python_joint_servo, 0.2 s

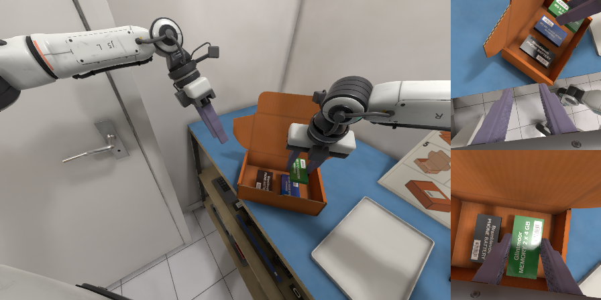R joints 112 25 -113 98 -89 69 71, 533 -97 966, 31 0 -95, 2 -100 0, 47. L joints 109 44 -100 87 -59 76 -3, 516 148 1044, 3 -42 -91, -70 -66 28, 44. Torso joints 356. Base. Camera 150 23 1332, 72 21 -67, 28 -96 0
right.servo_j([1.957, 0.445, -1.966, 1.715, -1.554, 1.197, 1.233])
right.gripper.move(0.047)
left.servo_j([1.903, 0.774, -1.751, 1.527, -1.035, 1.320, -0.051])
left.gripper.move(0.044)
torso.move(0.356)
base.move(0.000, 0.000, 0.000)

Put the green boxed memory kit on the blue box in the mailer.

right.servo_j([1.885, 0.435, -2.006, 1.724, -1.639, 1.136, 1.280])
right.gripper.move(0.044)
left.servo_j([1.904, 0.775, -1.751, 1.528, -1.035, 1.320, -0.051])
